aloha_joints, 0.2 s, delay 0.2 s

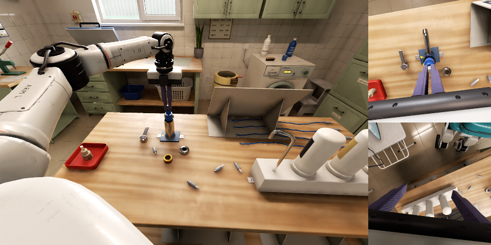R joints 154 33 -126 71 -43 112 -149, 418 -268 480, 0 0 -100, 0 100 0, 128. L joints 105 52 -102 64 -82 94 45, 549 428 188, 0 0 -100, 54 -84 0, 8. Torso joints 389. Head 35 38. Camera 141 50 531, 64 45 -62, 58 -82 0
[1.830, 0.901, -1.777, 1.124, -1.425, 1.636, 0.779, 0.06, 2.694, 0.573, -2.193, 1.245, -0.758, 1.959, -2.603, 1.00, 0.389, 0.614, 0.664]

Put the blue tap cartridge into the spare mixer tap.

[1.814, 0.906, -1.778, 1.136, -1.428, 1.617, 0.786, 0.00, 2.695, 0.574, -2.193, 1.246, -0.758, 1.959, -2.603, 1.00, 0.389, 0.613, 0.664]
